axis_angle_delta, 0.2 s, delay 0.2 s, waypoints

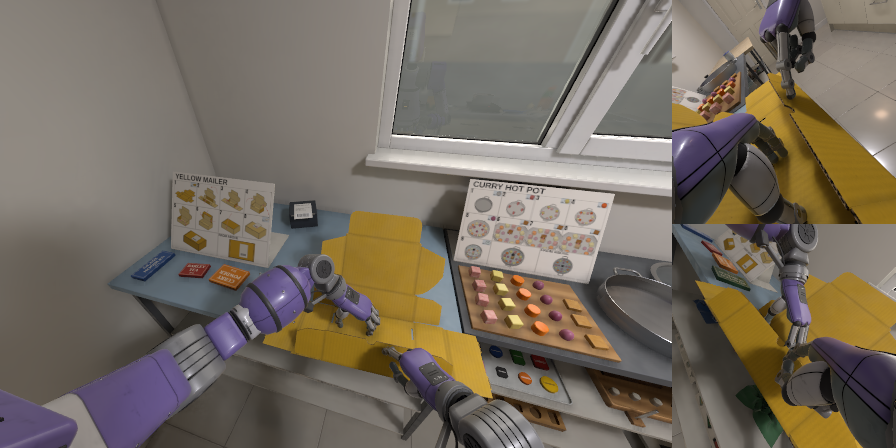R 351 -81 830, 14 9 -99, 83 53 16, 0, tips 33 78 94, 29 112 120, 5 40 64, -10 37 59. L 464 46 797, 0 -1 -100, 0 100 -1, 63, tips 16 -7 125, 21 -85 125, 4 -86 125, -12 -86 122. Base. Camera 137 20 1395, 78 19 -60, 24 -97 0

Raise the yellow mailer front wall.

right position: 2.9 0.1 -1.3; rotation: -0.54 0.84 -0.01 10.5; thumb: 0.0 0.1 0.0; index: -0.2 0.4 -0.2; middle: 0.0 0.0 0.0; ring: 0.0 0.0 0.0
left position: -0.3 0.1 -1.2; rotation: -0.85 0.39 -0.35 0.9; gripper: 4.8; thumb: -0.1 -0.2 0.0; index: 0.0 0.2 0.0; middle: 0.1 0.1 0.1; ring: 0.0 0.1 0.0
base: 0.0 0.0 0.0
